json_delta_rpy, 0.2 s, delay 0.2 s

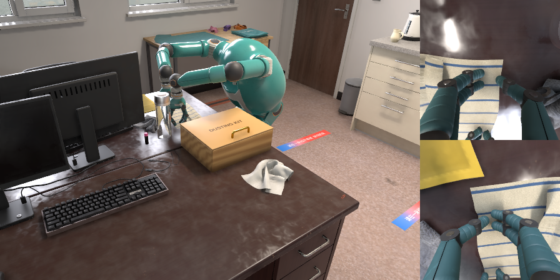R 554 -34 15, 0 -1 -100, -99 14 0, 2, tips 0 -10 143, 12 10 144, -12 10 144. L 579 129 17, 0 0 -100, 100 -9 0, 19, tips 0 19 145, 12 -18 146, -12 -18 146. Base. Camera 1301 1485 810, -49 -71 -51, -83 56 1

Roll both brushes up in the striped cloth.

{"right": {"position": {"x": -0.1, "y": 0.2, "z": 4.6}, "grip": 0.09}, "left": {"grip": 0.17}}
